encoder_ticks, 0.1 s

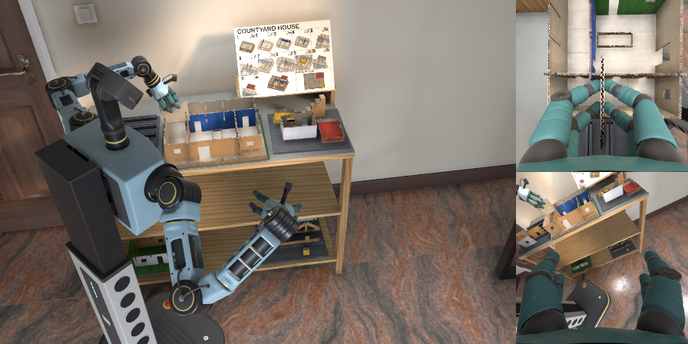R joints -44 36 81 127 -58 94 -116, 283 -395 271, 57 62 -54, 55 -78 -32, 112, tips 19 -66 131, 19 66 131, -19 66 131, -19 -66 131. L joints 82 82 -79 104 -84 68 -109, 506 363 177, 36 -25 -90, -64 -77 -4, 0, tips 19 7 130, 19 -6 130, -19 -5 131, -19 8 130. Torso joints 676. Base. Camera -486 -1118 1307, 53 54 -65, 69 -72 -4
1544,2463,2972,3496,1384,3112,731,112,19,-66,131,19,66,131,-19,66,131,-19,-66,131,2976,2986,1150,3234,1090,2820,802,0,19,7,130,19,-6,130,-19,-5,131,-19,8,130,676,0,0,2048

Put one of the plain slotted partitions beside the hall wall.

1544,2463,2972,3496,1384,3112,731,112,19,-66,131,19,66,131,-19,66,131,-19,-66,131,2967,2986,1145,3234,1086,2806,800,0,19,-17,114,19,28,103,-19,32,101,-19,-28,103,676,0,0,2048
